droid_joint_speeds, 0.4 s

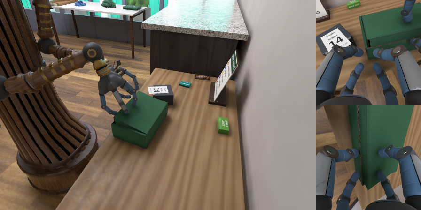R joints 45 20 -74 107 3 -91 84, 688 -126 914, 46 -5 -89, 54 -78 32, 75, tips 0 -47 179, 48 0 179, 0 47 179, -47 0 179. L joints 26 -15 -38 110 -5 -40 122, 656 46 890, 82 -20 -53, 13 -85 51, 41, tips 0 30 179, 31 0 179, 0 -31 179, -30 0 179. Torso joints 488. Base. Camera 1023 -760 1465, -20 77 -60, 96 28 3

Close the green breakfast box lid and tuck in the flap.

[0.53, -0.39, -0.35, 0.05, -0.38, 0.33, -0.26, 0.62, 0.000, 0.000, 0.000, 0.000, 0.000, 0.000, 0.000, 0.000, 0.000, 0.000, 0.000, 0.000, -0.01, 0.03, 0.07, 0.07, 0.10, -0.09, -0.08, 0.87, 0.000, -0.019, -0.008, -0.021, -0.001, -0.012, 0.000, 0.027, -0.012, 0.020, 0.000, -0.012, 0.000, 0.000, 0.000, 0.000]
